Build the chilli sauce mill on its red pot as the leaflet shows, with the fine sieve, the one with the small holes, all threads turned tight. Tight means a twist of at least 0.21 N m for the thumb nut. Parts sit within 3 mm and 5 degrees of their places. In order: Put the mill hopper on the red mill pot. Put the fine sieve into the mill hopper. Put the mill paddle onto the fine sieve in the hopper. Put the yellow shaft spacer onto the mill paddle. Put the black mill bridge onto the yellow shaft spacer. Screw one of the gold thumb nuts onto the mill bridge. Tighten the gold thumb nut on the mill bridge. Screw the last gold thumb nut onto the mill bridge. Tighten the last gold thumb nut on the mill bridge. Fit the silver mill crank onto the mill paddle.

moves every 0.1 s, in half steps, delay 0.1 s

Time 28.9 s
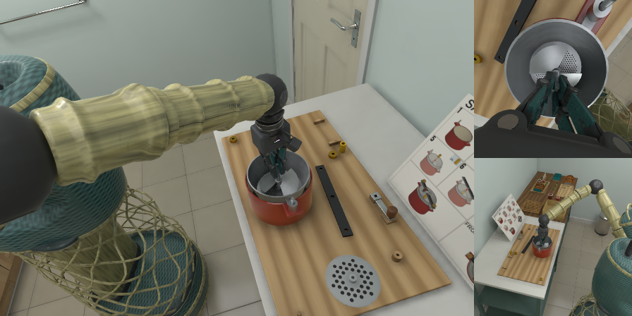C546 R499650382500600502411501454009e434540294

hold
hold
hold
hold
R498474500
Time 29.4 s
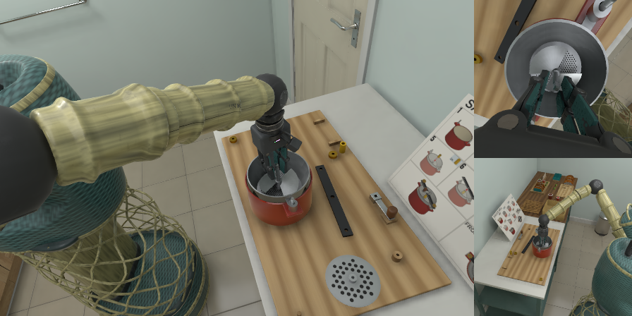C546 R499650382500600502411500454025e434540294

R500446500e483486488
R500416500
R509410505500500500516
R541444527500504502500
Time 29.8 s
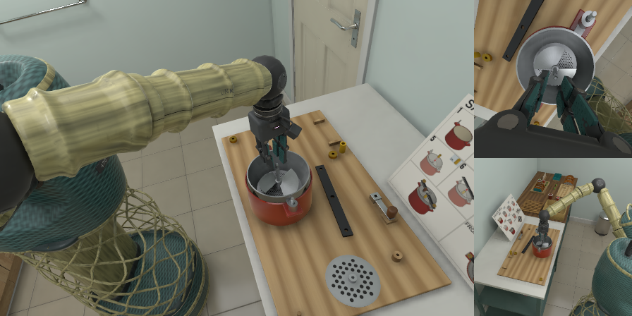C546 R500633383500600502411501454035e429535293

R575494554500508502500
R594532568498510500500e568538583
R599544569498510500500
R596546567500510498500
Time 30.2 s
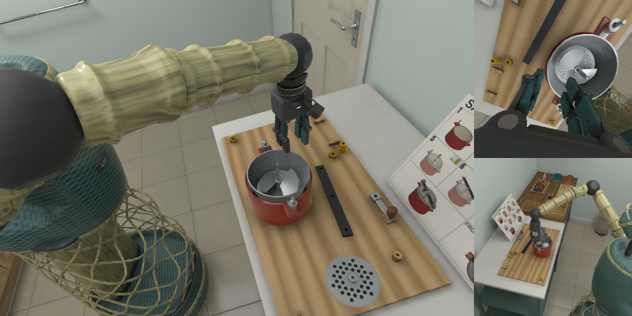C546 R517637395499600501408499460041e442541309

R594548568500510498500
R597550569500510498500
R597550569500510498500e555574594
R592550564500510498500e549580593
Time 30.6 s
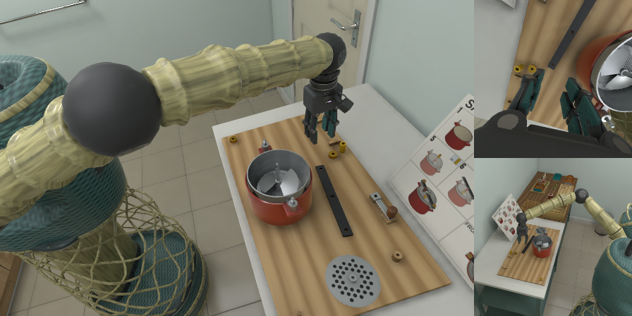C546 R538647410498600501406499467041e454555330

R585550559500510496500e543580594
R572558550500508496500
R555564540500506498500
R531556523500504498500
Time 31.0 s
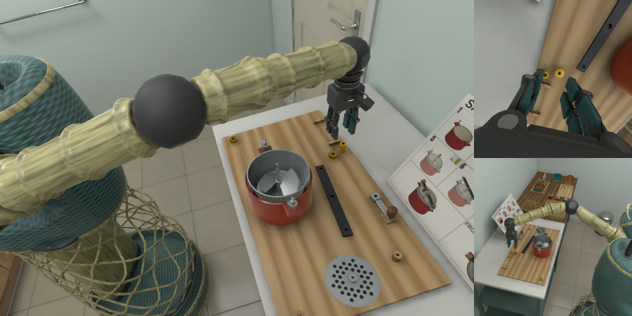C546 R553659421498600501404499472041e462572348

R513542509
R504522502
hold
hold
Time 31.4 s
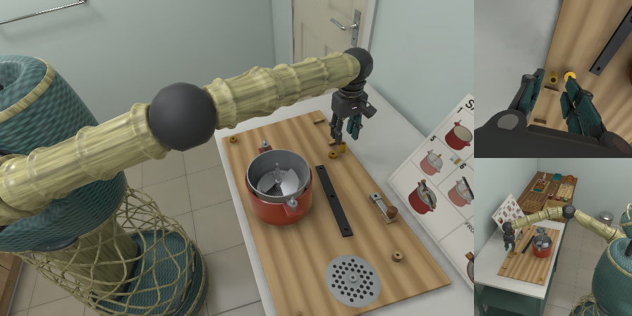C546 R555665422499600501404499473041e463576351

hold
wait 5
R498500498
hold
hold
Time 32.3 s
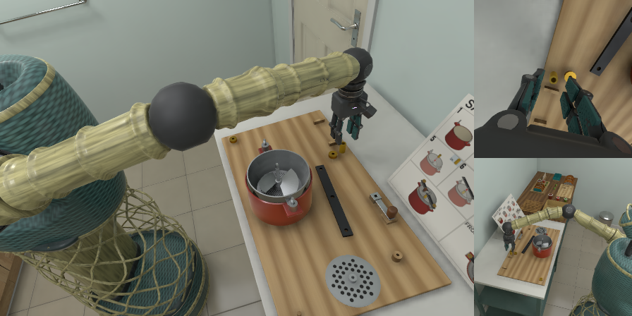C546 R555665422500600500404500473041e463576350

hold
R500512500
R500526500
R500538500
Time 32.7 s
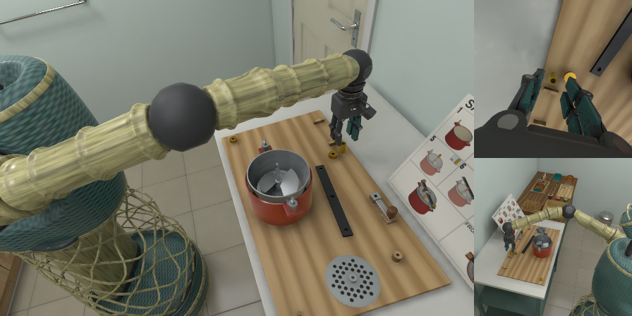C546 R555667422500600501404500473041e463577350

R500540500
R498534500
R498522500e503516494
R500510500
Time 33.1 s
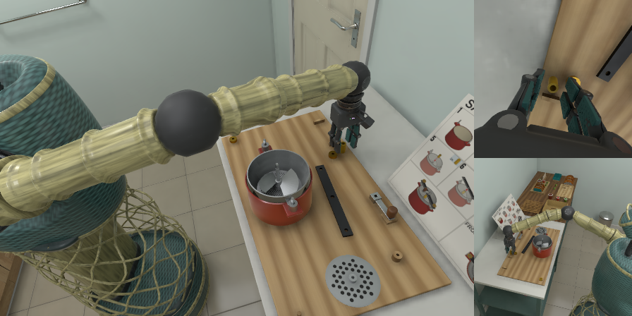C546 R555674422499600501404500473041e464581350

hold
hold
R498500500500502500460
R498500500500502500460
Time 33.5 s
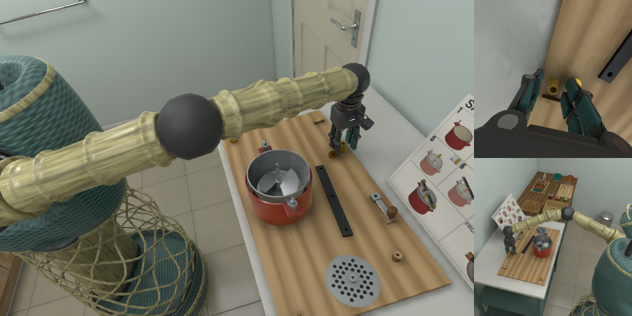C546 R555675422499600500404500474031e464582350

R500498500500500500460
R500498500
hold
hold
R500500500
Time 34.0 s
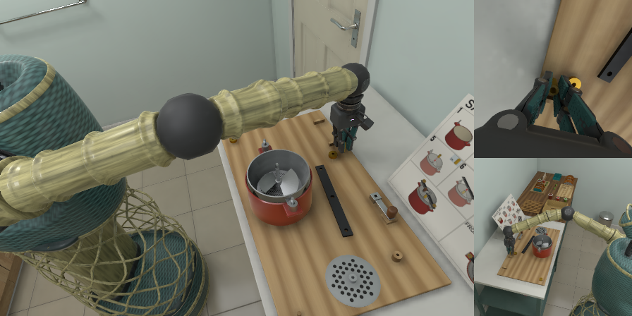C546 R555675422499600501404500473014e464581350

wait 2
R500472500
R496440498
R484412488
R467402476
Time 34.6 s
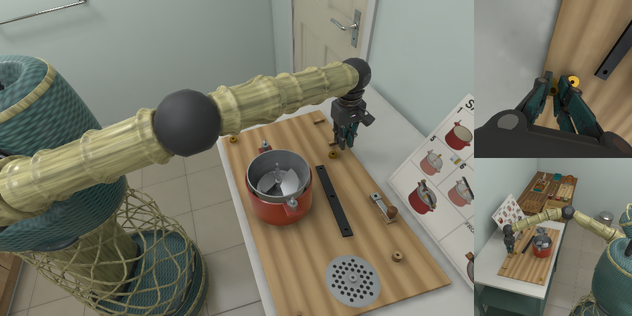C546 R554667421500600500404500473014e462574348

R449406460e470416433
R432418447e462414416
R418430437e453414405
R407436430500500502500e444416400
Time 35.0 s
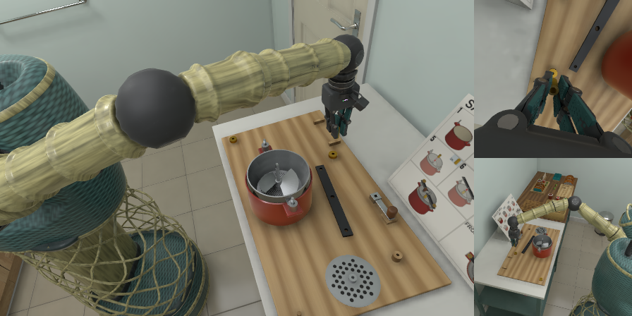C546 R540647410501600501404501474014e454555331

R401444425e440422398
R399450423e434430401
R399456423e431438405
R401460423e429446407
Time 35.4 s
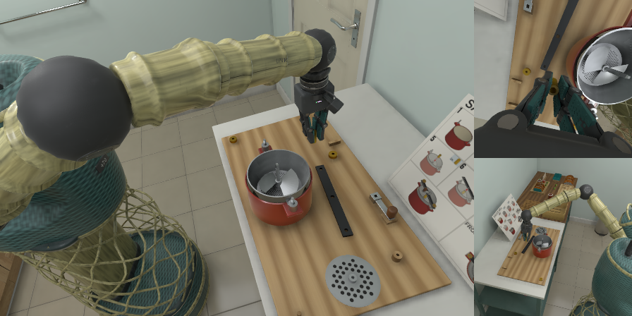C546 R522637396501600501404501474014e440539310

R407466428e432456415
R418478437e441468428
R443498456
R469514475
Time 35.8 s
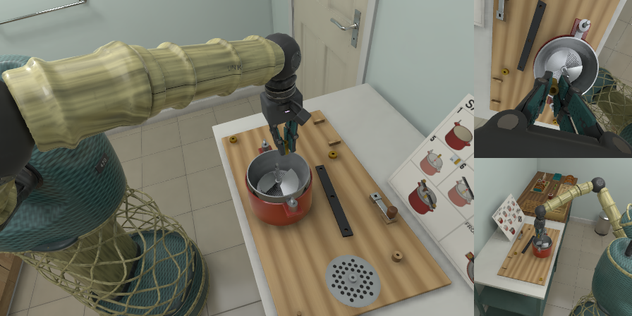C546 R503630381501600501404501474014e428532295

R487514491
R496506498
hold
hold
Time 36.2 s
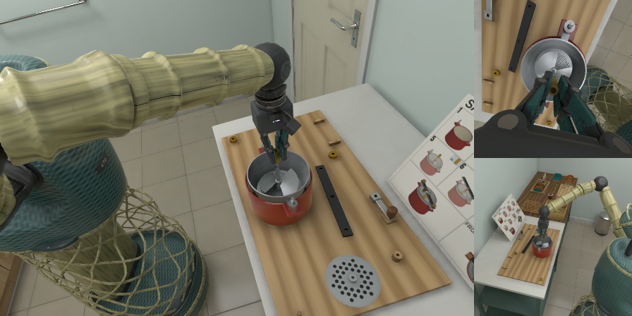C546 R501633379500600501404500474014e427532294

hold
hold
hold
R502502498
R504504496
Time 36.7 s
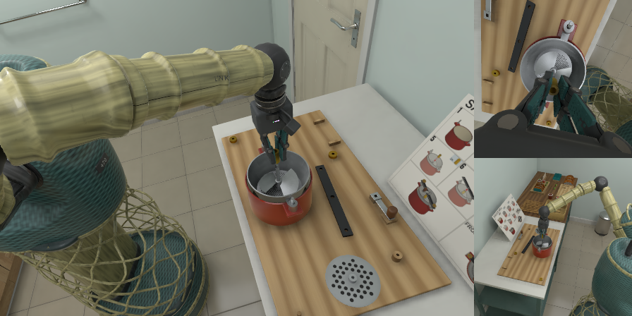C546 R500633379500600501404500474014e427532293

R504506498500498500500
R502506500
R500508500
R498508500
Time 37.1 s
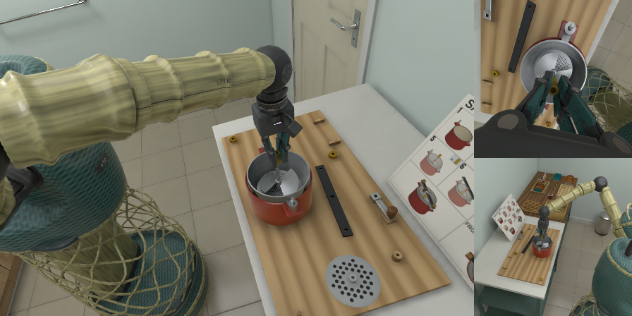C546 R501634379500600501404500473014e428533293

R500510500
R500510502
R500508502
hold
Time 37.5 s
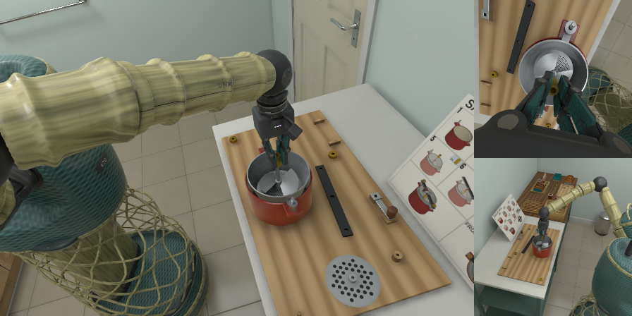C546 R501636379500600500404500473014e428533294

hold
hold
R500518500
R500536500
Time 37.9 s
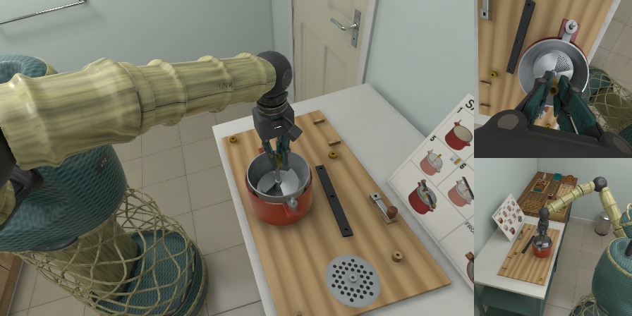C546 R501638379500600501404500473014e429533294

R500550502e518522500
R500556502
R500546500
R500530500
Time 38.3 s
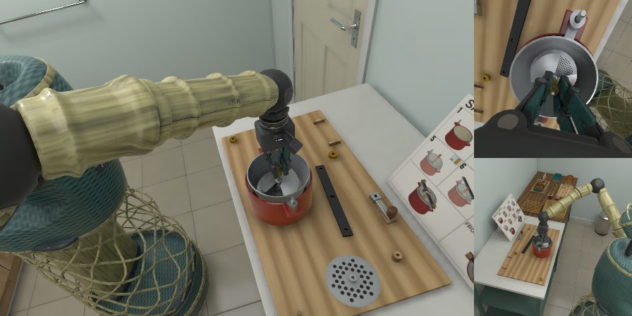C546 R501649379499600500404500473014e433538295

R500520500
R500514500
R500508500
hold
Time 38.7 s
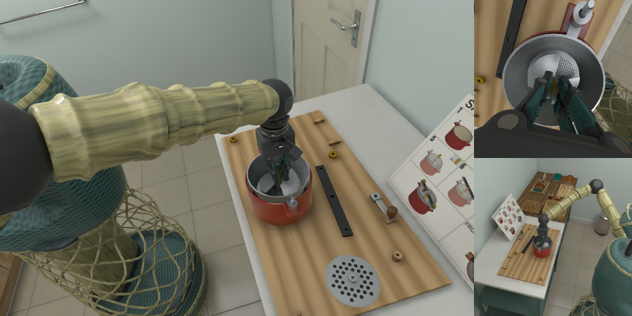C546 R501651379500600501404500473014e434539295

hold
R498502500
R496500500
R494500501
hold
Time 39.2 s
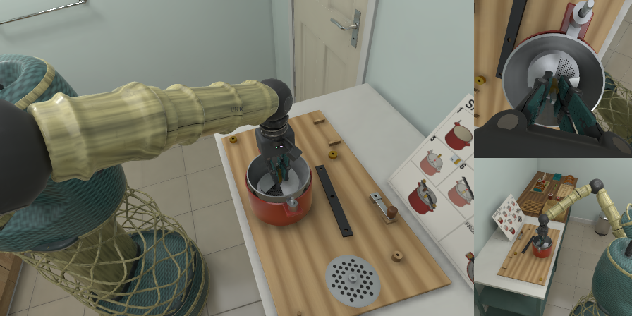C546 R501651379500600501404500473014e433538295

hold
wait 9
R498500500500500500518
hold
hold
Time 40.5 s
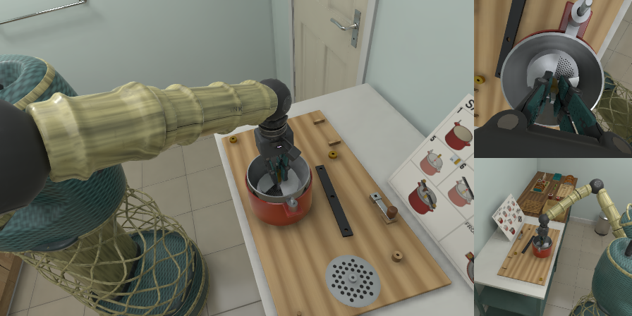C546 R500651379500600501404500473022e433538295

hold
hold
hold
R500476500
R500448500e483486492
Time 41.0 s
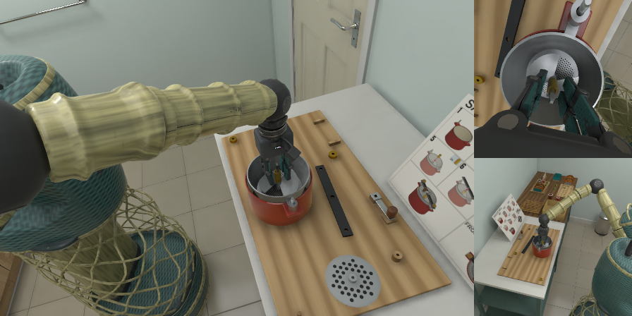C546 R500651379500600501404500473032e433537295

R500418500e475476489
R504408500500502500518e471472493
R530414499500504500500e484478504
R560438497500506500500e508498517
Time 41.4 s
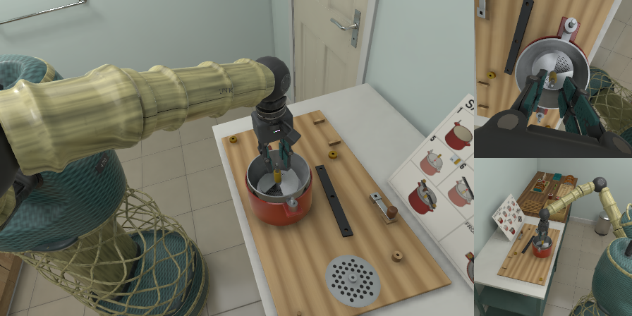C546 R503632378500600501403500474049e428532293

R592476495500510502500e534518532
R610514495500512502500e553538542
R606544496500512500500e559550544
R592560495500510498500e555554538
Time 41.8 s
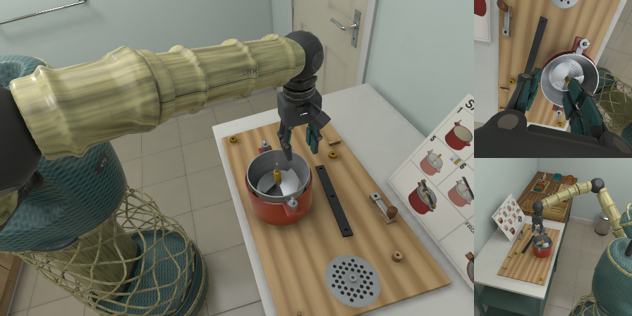C546 R524632378499600501402499482050e437539301

R570574496498508498500e548554529
R550582496500506498500
R534590500500504498500
R524592499500504498500
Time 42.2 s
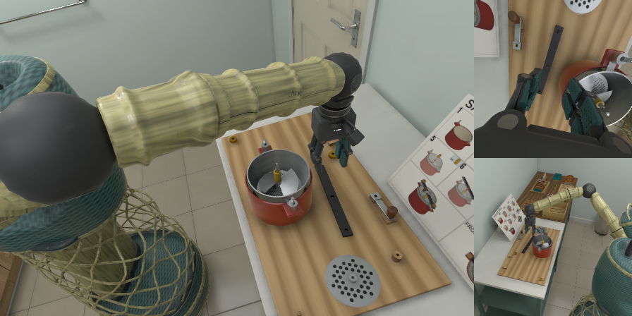C546 R535646377499600501401499486050e446550306

R514592500e527546509
R508588501e525546505
R504568500500500498500e517532504
R502544500e510520503
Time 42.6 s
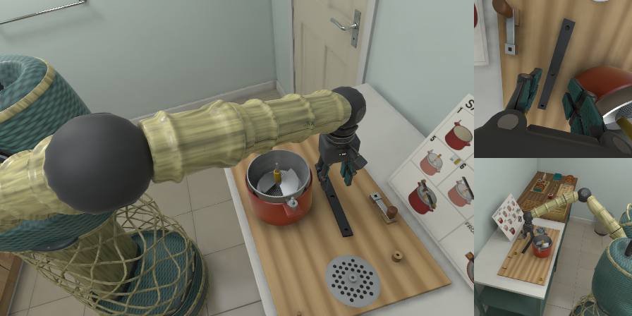C546 R538665377499600501401499487050e451559308

R498520502
hold
hold
hold
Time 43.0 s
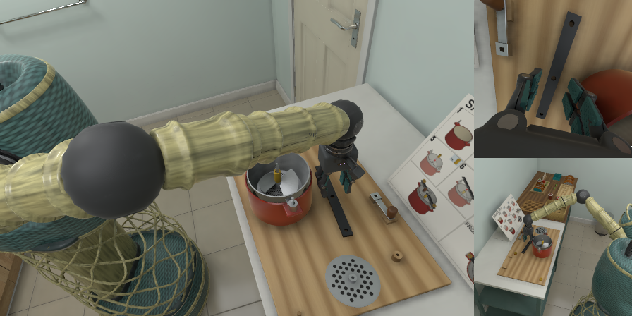C546 R538669377500600501401500487050e452560308

hold
R500500500
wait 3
R500512500
R500526500
R500536500
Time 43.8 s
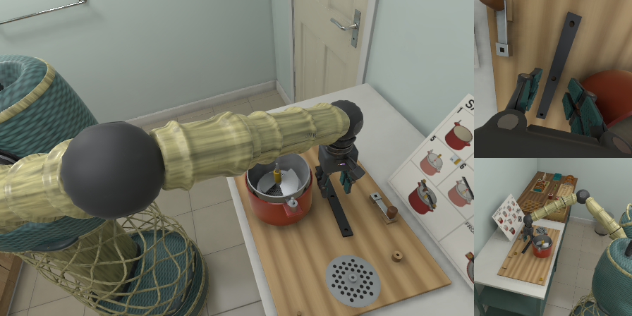C546 R538671377500600501401500487050e453562309

R500538502
R500534500
R500524500
R500510500
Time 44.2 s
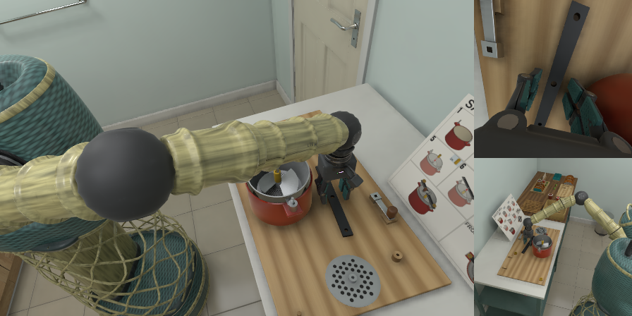C546 R538679377500600501401500487050e454565310

hold
R500498500500500500460
R500500500500500500460
R500500500500500500460
